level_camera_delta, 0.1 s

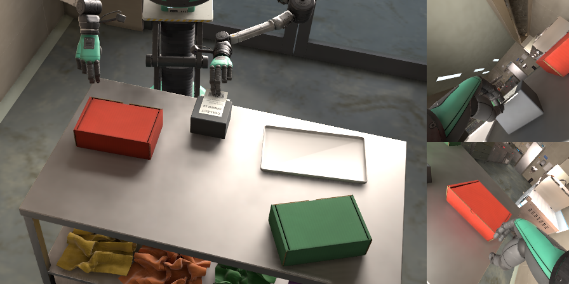R -320 1346 1544, 1 100 0, 2 0 -100, 34, tips 15 23 124, 23 72 126, 6 72 125, -10 40 66, -22 39 60. L 83 1388 1528, 4 62 -79, 14 78 62, 0, tips 15 -38 124, 24 -53 125, 6 -52 126, -10 -40 60, -21 -40 54. Base. Camera 1474, 4 73 68, 100 -5 0

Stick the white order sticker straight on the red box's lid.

R500500500500500500499t500500500i500500499m500500499r500500500l500500499 L499492499501500500501t501492497i499505498m499508496r500499497l500499498 B500500500
